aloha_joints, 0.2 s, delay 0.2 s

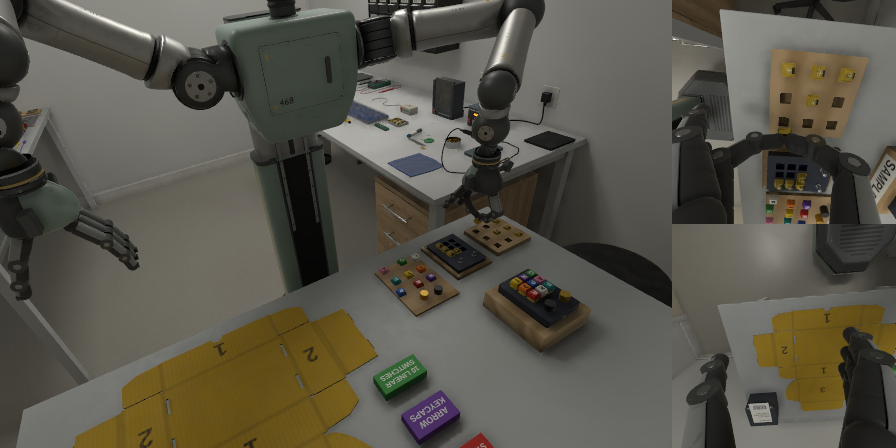R joints -8 126 -1 105 -70 32 23, 420 -524 263, 0 0 -100, 0 100 0, 126, tips 0 -75 145, 23 74 147, 0 74 147, -23 74 147. L joints 104 54 -122 118 -68 -2 -28, 446 283 52, 1 -1 -100, 100 2 1, 0, tips 0 10 129, 23 -85 141, 0 -7 131, -23 -91 138. Torso joints 714. Base. Camera 998 -339 603, -76 33 -56, 46 88 -10
[1.816, 0.945, -2.121, 2.056, -1.184, -0.039, -0.488, 0.00, 0.000, 0.010, 0.129, 0.023, -0.085, 0.141, 0.000, -0.007, 0.131, -0.023, -0.091, 0.138, -0.131, 2.197, -0.011, 1.828, -1.229, 0.553, 0.394, 1.00, 0.000, -0.075, 0.145, 0.023, 0.074, 0.147, 0.000, 0.074, 0.147, -0.023, 0.074, 0.147, 0.714, 0.000, 0.000, 0.000]

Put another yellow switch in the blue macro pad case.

[1.763, 0.748, -2.041, 2.058, -1.196, -0.037, -0.282, 0.00, 0.000, 0.004, 0.125, 0.023, -0.078, 0.145, 0.000, 0.002, 0.125, -0.023, -0.089, 0.140, -0.130, 2.197, -0.012, 1.829, -1.229, 0.553, 0.394, 1.00, 0.000, -0.075, 0.145, 0.023, 0.074, 0.147, 0.000, 0.074, 0.147, -0.023, 0.074, 0.147, 0.714, 0.000, 0.000, 0.000]
